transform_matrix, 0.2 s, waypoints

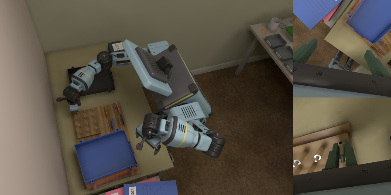R 656 -132 59, 1 0 -100, -7 -100 0, 14. L 358 371 431, 0 0 -100, 45 -89 1, 110. Base. Camera 616 827 1611, -24 -50 -83, -94 32 8
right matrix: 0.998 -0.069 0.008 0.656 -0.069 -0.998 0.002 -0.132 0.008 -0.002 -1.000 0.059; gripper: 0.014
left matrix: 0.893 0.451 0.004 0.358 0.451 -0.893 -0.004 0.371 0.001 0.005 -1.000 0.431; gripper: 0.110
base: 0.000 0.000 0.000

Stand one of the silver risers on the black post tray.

right matrix: 0.997 -0.078 0.000 0.653 -0.078 -0.997 0.001 -0.165 0.000 -0.001 -1.000 0.080; gripper: 0.000
left matrix: 0.892 0.451 0.004 0.358 0.451 -0.892 -0.004 0.371 0.001 0.005 -1.000 0.431
